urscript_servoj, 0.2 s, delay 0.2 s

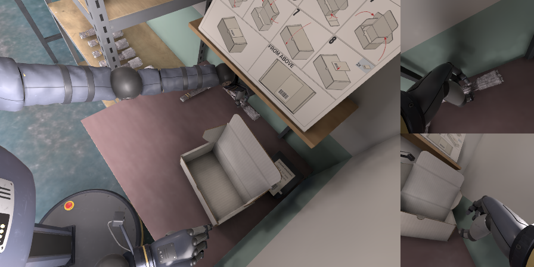R joints -3 22 -35 133 -36 -51 56, 482 -97 918, 69 16 -71, 72 -5 69, 25, tips 15 19 125, 15 75 125, 6 43 75, -10 40 66, -21 39 59. L joints 58 18 -26 35 21 -50 38, 783 338 821, 14 -20 -97, -86 -50 -2, 15, tips 15 -26 124, 15 -67 125, 6 -45 63, -10 -42 56, -22 -42 51. Torso joints 674. Base. Camera 399 -117 1528, 22 42 -88, 96 -23 13
servoj([-0.0601, 0.3900, -0.6038, 2.3156, -0.6251, -0.8961, 0.9791]) # right
rq_move(187) # right
set_thumb([0.015, 0.019, 0.125]) # right
set_index([0.015, 0.075, 0.125]) # right
set_middle([0.006, 0.043, 0.075]) # right
set_ring([-0.010, 0.040, 0.066]) # right
set_little([-0.021, 0.039, 0.059]) # right
servoj([1.0177, 0.3210, -0.4571, 0.6158, 0.3730, -0.8741, 0.6586]) # left
rq_move(214) # left
set_thumb([0.015, -0.026, 0.124]) # left
set_index([0.015, -0.067, 0.125]) # left
set_middle([0.006, -0.045, 0.063]) # left
set_ring([-0.010, -0.042, 0.056]) # left
set_little([-0.022, -0.042, 0.051]) # left
set_torso([0.674])
set_base([0.000, 0.000, 0.0000])

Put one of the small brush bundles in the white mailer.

servoj([-0.0609, 0.3901, -0.6038, 2.3157, -0.6259, -0.8958, 0.9793]) # right
rq_move(188) # right
set_index([0.015, 0.075, 0.126]) # right
servoj([1.0078, 0.3275, -0.4556, 0.6416, 0.3729, -0.8876, 0.6643]) # left
rq_move(254) # left
set_thumb([0.017, -0.044, 0.119]) # left
set_index([0.018, -0.051, 0.120]) # left
set_ring([-0.010, -0.043, 0.056]) # left
set_base([0.000, 0.000, 0.0001])
